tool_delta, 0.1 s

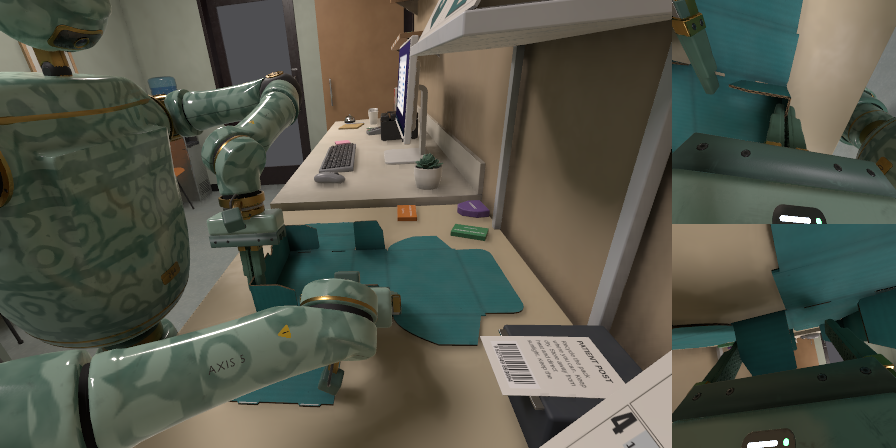R -1 329 427, 8 53 85, -99 0 10, 108. L -161 306 459, 1 99 -14, -99 2 10, 2. Base. Camera 364, -4 42 91, 100 9 0

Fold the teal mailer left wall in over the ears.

R483511491500495500499 L499502506498500500498 B500500500
